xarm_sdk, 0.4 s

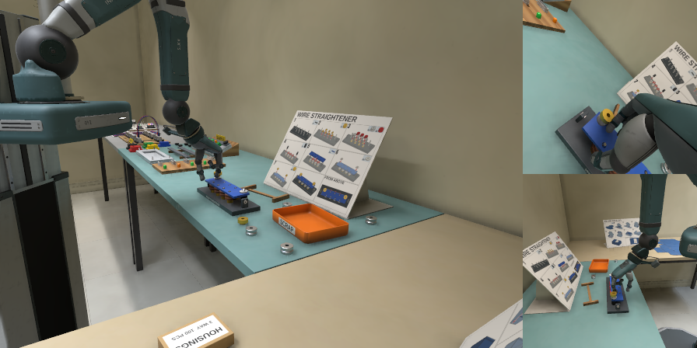R 313 317 72, 0 0 -100, 65 76 0, 23, tips 15 18 124, 14 70 125, 7 43 74. Base. Camera 631 -688 331, -14 96 -24, 99 15 0
arm.set_servo_cartesian([313.5, 316.5, 71.6, -179.9, 0.0, 139.2])
arm.set_gripper_position(205)
arm.move_thumb(15.1, 18.3, 124.5)
arm.move_index(14.4, 69.7, 124.6)
arm.move_middle(6.5, 43.3, 74.1)
base.move(0.0, 0.0, 0.0)

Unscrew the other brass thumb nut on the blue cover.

arm.set_servo_cartesian([325.5, 334.7, 70.8, -179.8, 0.0, 139.6])
arm.set_gripper_position(257)
arm.move_thumb(15.1, 18.9, 124.5)
arm.move_index(14.5, 81.4, 125.5)
arm.move_middle(5.7, 43.6, 73.8)
base.move(-0.1, 0.0, 0.0)
